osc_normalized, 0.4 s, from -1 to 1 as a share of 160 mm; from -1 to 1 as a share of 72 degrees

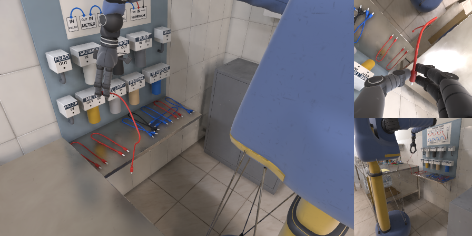R 649 312 1187, 4 23 -97, -76 64 12, 7, tips 0 -15 176, 15 13 178, -15 15 178. Base. Camera -124 678 1644, 58 -58 -57, -69 -73 4

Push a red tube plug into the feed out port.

[0.641, 0.132, 0.125, 0.086, 0.036, -0.313, 1.00, 0.000, 0.000, 0.000, 0.000, 0.000, 0.000, 0.000, 0.000, 0.000, 0.000, 0.000, 0.000]
